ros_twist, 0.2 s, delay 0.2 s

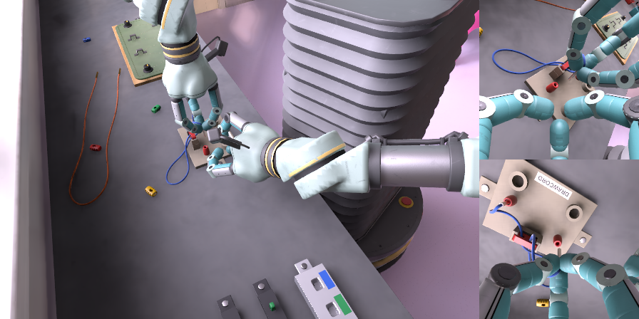R 470 -114 92, -2 2 -100, 41 91 1, 0, tips 0 -7 147, 7 4 147, -8 4 147. L 482 -46 82, -5 -88 -47, -37 -42 83, 12, tips 0 14 132, 12 -7 132, -13 -7 133. Base. Camera 753 303 527, -44 -50 -74, -68 73 -8

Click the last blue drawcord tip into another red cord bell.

right_twist: {linear: {x: 0.000, y: -0.002, z: -0.011}, angular: {x: 0.00, y: 0.00, z: 0.00}}
right_gripper: {position: 0.000}
right_thumb: {thumb_x: 0.000, thumb_y: 0.000, thumb_z: 0.000}
right_index: {index_x: 0.000, index_y: 0.000, index_z: 0.000}
right_middle: {middle_x: 0.000, middle_y: 0.000, middle_z: 0.000}
left_twist: {linear: {x: 0.000, y: 0.000, z: 0.000}, angular: {x: 0.00, y: 0.00, z: 0.00}}
left_gripper: {position: 0.013}
left_thumb: {thumb_x: 0.000, thumb_y: 0.000, thumb_z: 0.000}
left_index: {index_x: 0.000, index_y: 0.000, index_z: 0.000}
left_middle: {middle_x: 0.000, middle_y: 0.000, middle_z: 0.000}
cmd_vel: {linear: {x: 0.000, y: 0.000}, angular: {z: 0.00}}
